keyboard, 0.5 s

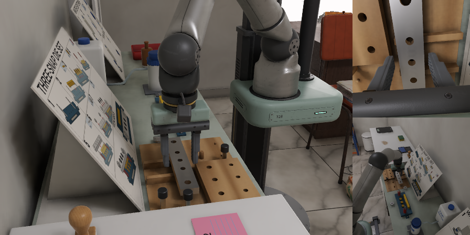R 3 411 655, 0 100 0, -98 0 -17, 50. Camera 421, -1 43 90, 100 1 0

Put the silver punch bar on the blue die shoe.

> r5 x49
